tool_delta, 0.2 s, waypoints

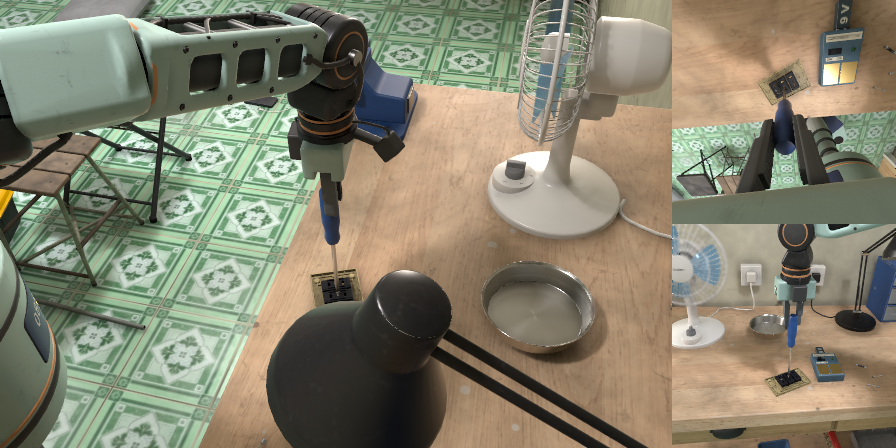R -34 589 643, 0 100 -1, -17 0 -99, 19. Camera 775, -4 69 72, 100 5 0

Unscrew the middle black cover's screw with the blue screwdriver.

R500498508501499421481
